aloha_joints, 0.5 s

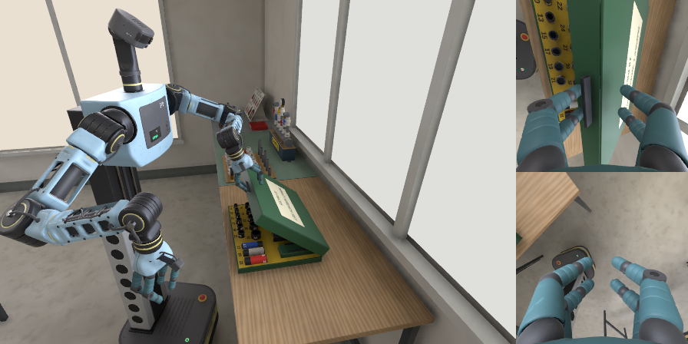R joints -33 51 40 119 61 -105 112, 302 -478 260, 0 0 -100, -34 -94 0, 24, tips 18 -20 131, 19 21 131, -19 20 131, -19 -20 131. L joints 65 27 -84 113 45 -98 -80, 447 61 261, 38 13 -92, 87 29 40, 48, tips 19 32 131, 19 -33 131, -19 -33 131, -19 32 131. Torso joints 853. Base. Camera 605 -919 812, -12 88 -45, 99 13 -1
[1.142, 0.468, -1.466, 1.970, 0.780, -1.715, -1.391, 0.43, 0.019, 0.032, 0.131, 0.019, -0.033, 0.131, -0.019, -0.033, 0.131, -0.019, 0.032, 0.131, -0.573, 0.885, 0.696, 2.083, 1.072, -1.833, 1.947, 0.22, 0.018, -0.020, 0.131, 0.019, 0.021, 0.131, -0.019, 0.020, 0.131, -0.019, -0.020, 0.131, 0.853, 0.000, 0.000, 0.000]

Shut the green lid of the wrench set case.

[0.969, 0.344, -1.773, 1.946, 0.349, -1.714, -1.109, 0.43, 0.019, 0.031, 0.131, 0.019, -0.032, 0.131, -0.019, -0.031, 0.131, -0.019, 0.031, 0.131, -0.572, 0.886, 0.694, 2.082, 1.072, -1.833, 1.948, 0.22, 0.018, -0.020, 0.131, 0.019, 0.021, 0.131, -0.019, 0.020, 0.131, -0.019, -0.020, 0.131, 0.853, 0.000, 0.000, 0.000]
